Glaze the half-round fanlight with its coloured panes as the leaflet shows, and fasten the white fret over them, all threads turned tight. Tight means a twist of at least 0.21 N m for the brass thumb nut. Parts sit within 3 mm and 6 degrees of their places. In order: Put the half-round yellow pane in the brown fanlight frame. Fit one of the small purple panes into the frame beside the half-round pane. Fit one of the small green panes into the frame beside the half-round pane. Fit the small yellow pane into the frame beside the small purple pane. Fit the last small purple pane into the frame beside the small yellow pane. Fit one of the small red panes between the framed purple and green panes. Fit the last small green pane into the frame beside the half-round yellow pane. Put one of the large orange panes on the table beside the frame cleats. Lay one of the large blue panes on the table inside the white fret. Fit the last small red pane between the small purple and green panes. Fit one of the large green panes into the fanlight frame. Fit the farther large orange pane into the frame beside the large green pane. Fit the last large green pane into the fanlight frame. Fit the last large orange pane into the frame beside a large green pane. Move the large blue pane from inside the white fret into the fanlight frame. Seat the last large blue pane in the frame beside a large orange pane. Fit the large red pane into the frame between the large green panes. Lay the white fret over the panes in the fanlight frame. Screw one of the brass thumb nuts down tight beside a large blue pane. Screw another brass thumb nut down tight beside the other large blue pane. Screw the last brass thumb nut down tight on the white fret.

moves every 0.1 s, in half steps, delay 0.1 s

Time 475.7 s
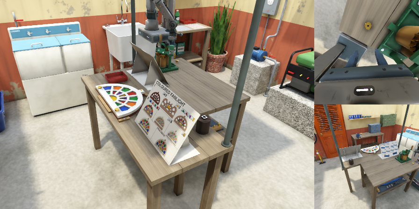C532 R545683816500600500461500408050e489561841

R550564458499478498500
R531572472499490498500
R516568485
R506556494
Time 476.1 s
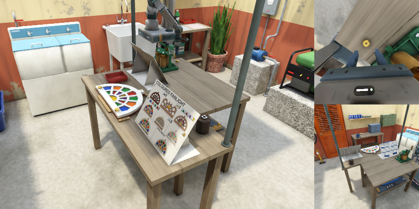C532 R557697806500600501478501403050e498579830

R501532498
R498512501
R500500500
hold
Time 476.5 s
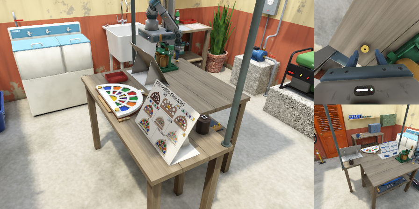C532 R557703805500600500477500403050e499581829

hold
hold
R501512504
R504526507
R504534507
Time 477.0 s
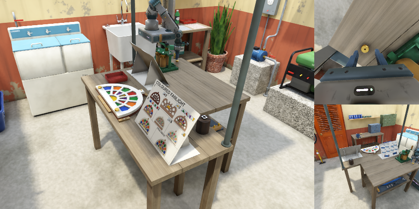C532 R557704806500600500477500403050e500583829

R501532504
R499526502
R501518502
hold
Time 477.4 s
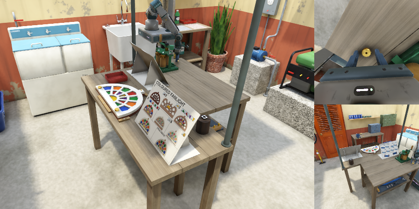C532 R558710807500600500477500403050e502585828

R500502500
hold
hold
R500500500500500500466
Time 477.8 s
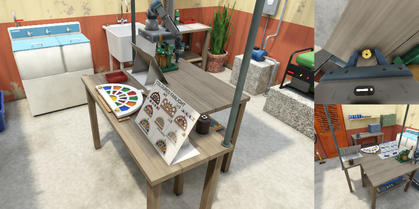C532 R558711807500600500477500403050e502586827

hold
hold
hold
hold
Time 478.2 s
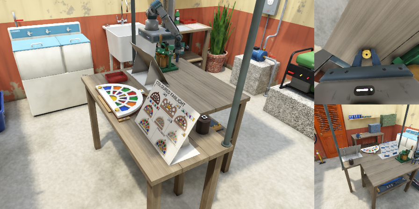C532 R558711807500600500477500403025e502586827

hold
R498476501
R495450506
R481424520e470438524
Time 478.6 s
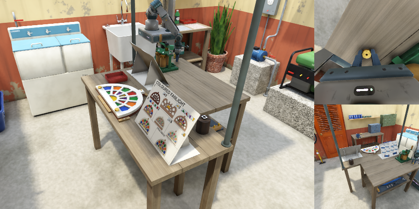C532 R558706807500600500477500403025e501583829

R465416542e458424534
R441434566e452418542
R420458585e455422545
R398474582501500502500e450428547
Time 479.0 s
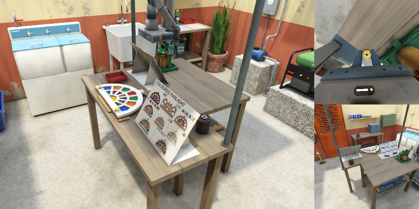C532 R549694817501600500477500403025e495571834

R382476566e438436550
R373472541
R370466521502498499500
R376464505
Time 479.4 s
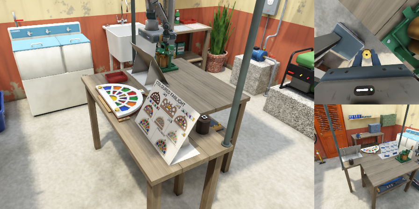C532 R522687828500600500478500403025e478554848

R386466495
R405468491501500502500
R424472490
R456484493
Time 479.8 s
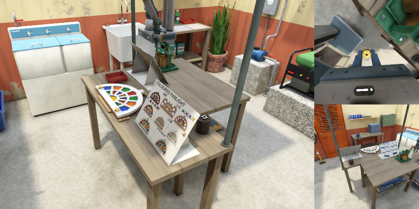C532 R504681827500600500478500402025e466550856

hold
hold
hold
R498500501
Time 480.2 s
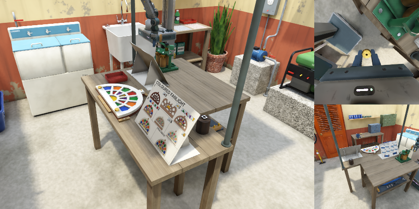C532 R501680826500600500478500402025e462549859

B503500501
B509500501
B516500501
B523500500
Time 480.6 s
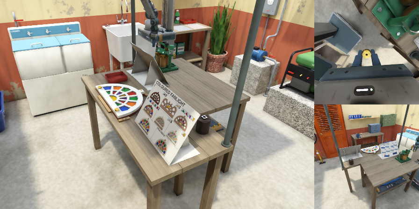C532 R498680825500600500478500402025e459549858

B529500500
B535500501
B541500501
B547500501
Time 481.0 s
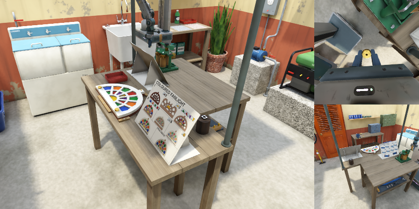C532 R488680819500600500479500402025e451549853

B552500502
B557500502
B562500502
B566500502
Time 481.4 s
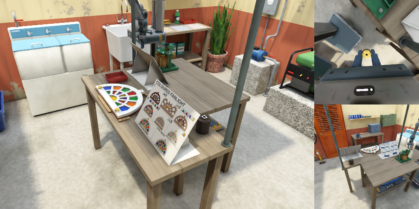C532 R470680809500600500479500402025e434549843

B569500503
B572500503
B574500503
B576500503
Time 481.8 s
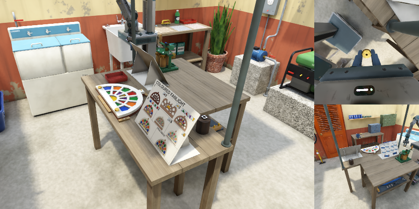C532 R442680793500600500480500402025e403549825

B578500503
B579500503
B579500502
B578500502
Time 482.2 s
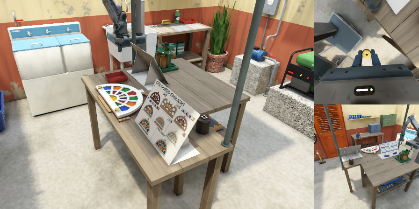C532 R415680777500600500480500402025e376549809

B577500503
B575500503
B573501503
B571500502
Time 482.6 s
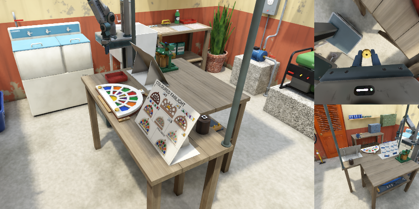C532 R389680762500600500481500402025e350549793

B568500502
B564500500
B559500502
B554500502
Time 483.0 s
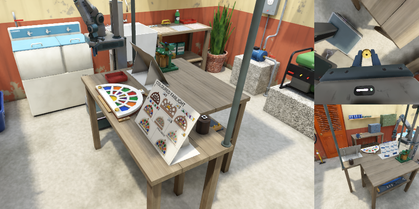C532 R367680748500600500481500402025e328549779

B549500502
B544500502
B538500501
B532500501
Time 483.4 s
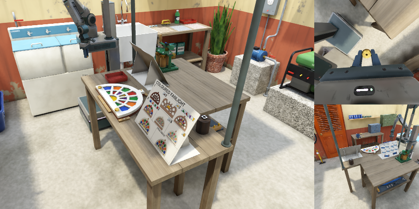C532 R353680739500600500482500402025e315549772

B525500501
B519500501
B512500500
hold
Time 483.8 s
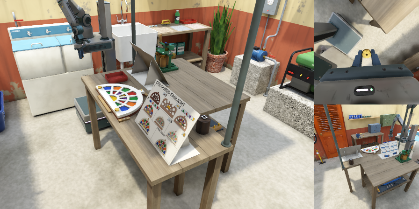C532 R345680734500600500482500402025e306549766

B503500501
B505500504
B510500509
B515500514
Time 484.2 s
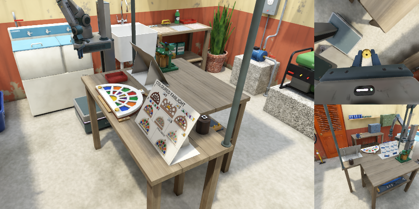C532 R344680733500600500483500401025e304549764

B520501518
B524501523
R500498500 B528501526
B533501528
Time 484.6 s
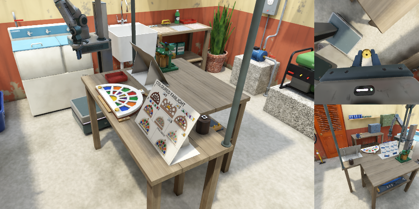C532 R342680728500600500489500401025e300549757

B537501532
R500500500 B541502537
B545502541
B549502543
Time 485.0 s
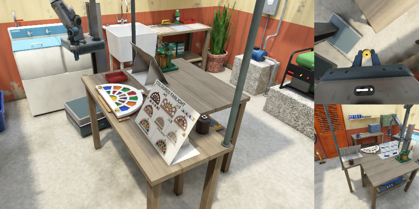C532 R339680720500600500500500400025e295549743

B552502545
B555503550
B559503554
B562503555
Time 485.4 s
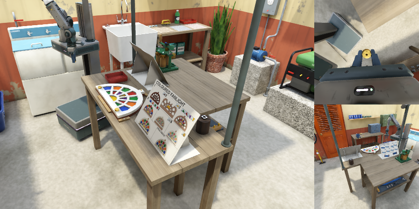C532 R337680707500600500513500401025e289549725

B565504556
B568504561
B570504563
B572505563
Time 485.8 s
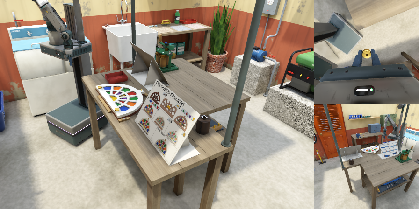C532 R336680692500600500530500405025e286549701

R500500500 B574505566
B576505567
B577505567
B579505570
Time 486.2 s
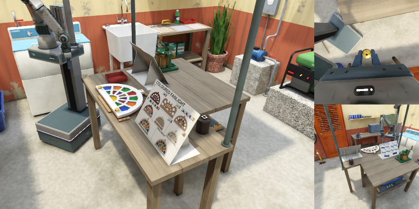C532 R337680677500600500545500411025e287549681

B580506571
B580506571
B580506572
B581506570
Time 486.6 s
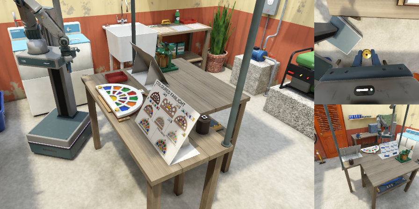C532 R344680657500600500565500424025e295549646

B581506571
B580506570
B579506570
B579506569
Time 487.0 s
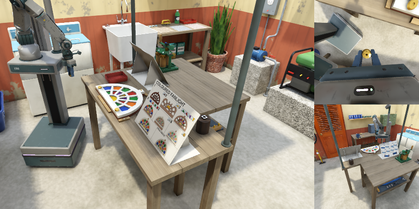C532 R353680641500600500579500439025e307549620

B578506568
B576505566
B574505564
B573505562
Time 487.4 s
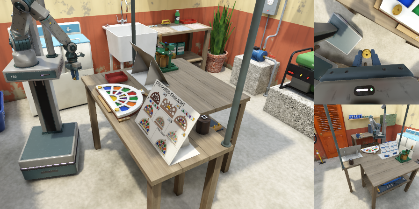C532 R365680627500600500589500455025e324549598

B571505561
B568504558
B565504555
B562503553
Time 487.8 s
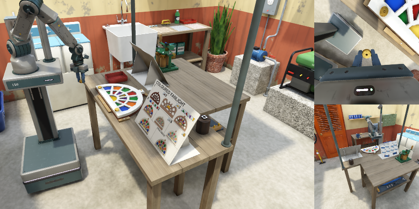C532 R377680619500600500595500470025e339549585

B560503550
B556503547
B553502545
B549502540
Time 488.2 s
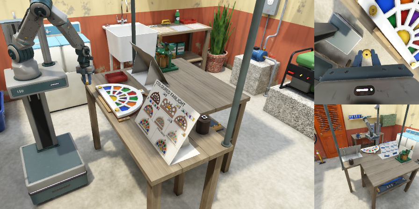C532 R390680612500600500599500487025e361549571

B546502537
B542501535
B538501530
B534501526
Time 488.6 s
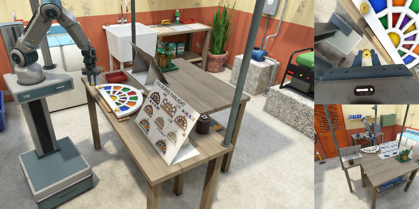C532 R400680608500600500600500497025e375549564

B530501525
R500500500 B525500520
B520500515
R499500498 B516500512
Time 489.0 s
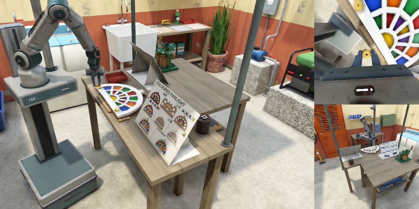C532 R406680606500600500600500504025e384549560

B512500511
B507500508
hold
hold
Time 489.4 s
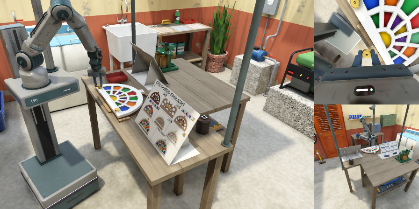C532 R408680605500600500600500505025e387549559

hold
hold
hold
hold
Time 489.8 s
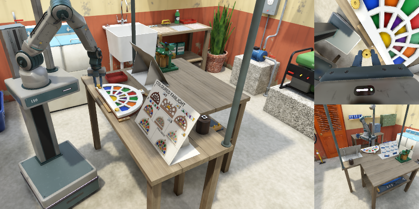C532 R408680605500600500600500506025e387549559

hold
hold
R517502507500494500500
R534504517500486500500
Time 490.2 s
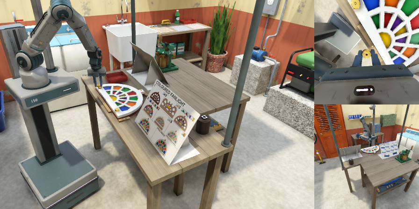C532 R408680606500600500600500507025e387549559

R556508527500476500500
R568510531500468500500
R576512535500458500500
R581514538500452500500
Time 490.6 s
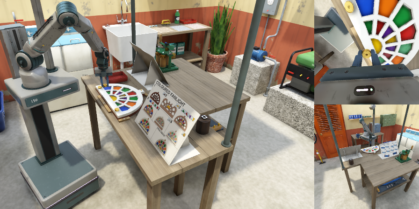C532 R422682612500600500596500529025e396558558

R581512538500448500500
R578512537500446500500
R576510535500444500500
R574512536500442500500
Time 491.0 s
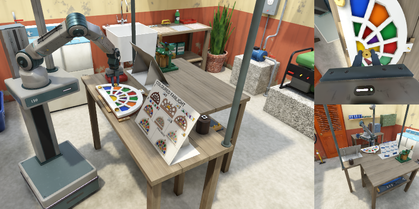C532 R438685619500600500578500562025e405571558

R574512536500442500500
R576512535499444498500e534568517
R578512535499446498500
R578512535500448500500
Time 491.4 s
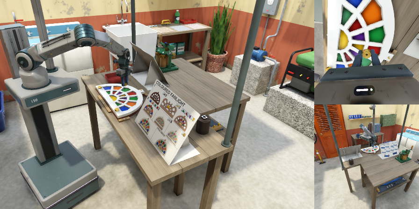C532 R453688627500600500548500588025e412585562

R574514536500452500500
R571516535500458500500
R564520531499466498500
R554524527501474498500
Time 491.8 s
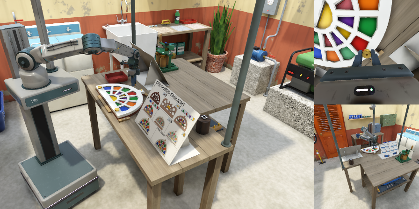C532 R468691633499600499520501598025e417598571

R539528519501482498500
R527528513500490500500
R512518505
hold
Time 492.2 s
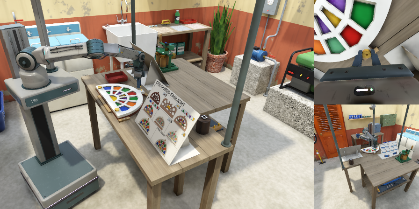C532 R474697637499600500511500599025e418606577

hold
hold
hold
hold
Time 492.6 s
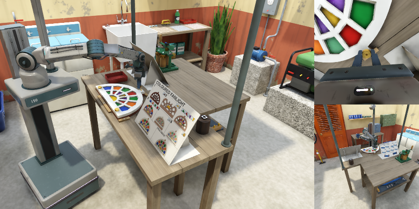C532 R474697636500600500511500599025e418605577

R500496500
hold
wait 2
R502498499
R506500498
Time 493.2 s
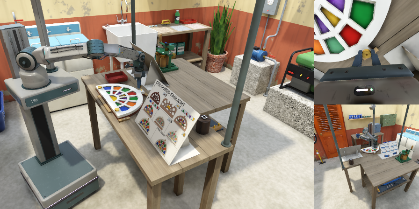C532 R474696637500600500511500599025e418605577

R510500497
R511502495
R511502495
R510504497
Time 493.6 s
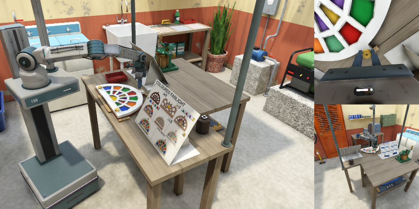C532 R476696636500600500511500599025e418607577

R508506498
R506506498
R502506499
R500504500
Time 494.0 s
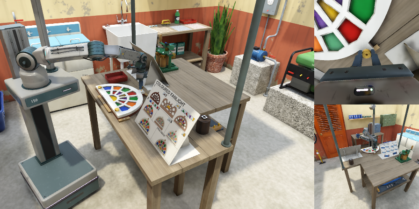C532 R478698635500600500511500599025e419608578

R498506501
R500506500
R500508500
R500508500
